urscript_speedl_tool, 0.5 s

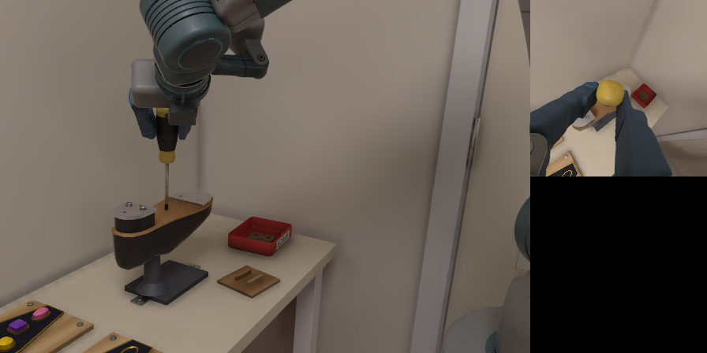R -121 149 739, -16 59 79, 98 0 20, 31. Camera 438, 1 28 96, 100 -4 0

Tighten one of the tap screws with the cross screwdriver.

speedl(in_tool([0.001, -0.001, 0.000, 0.00, -0.69, 0.00]), a=5)
rq_move(254)
